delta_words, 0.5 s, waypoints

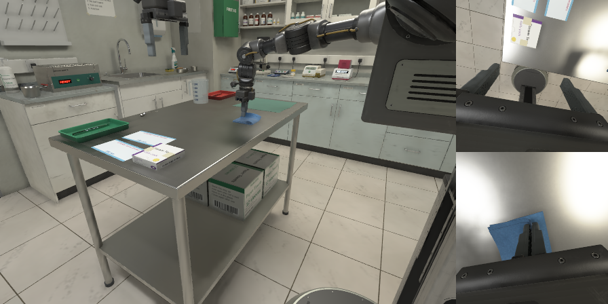R 79 307 1165, -4 100 2, 54 1 84, 2. L -159 11 702, 0 100 0, 54 0 84, 110. Camera 1191, 0 40 91, 100 0 0

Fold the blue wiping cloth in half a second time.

R away 4 tipaway 0 open 18 L right 0
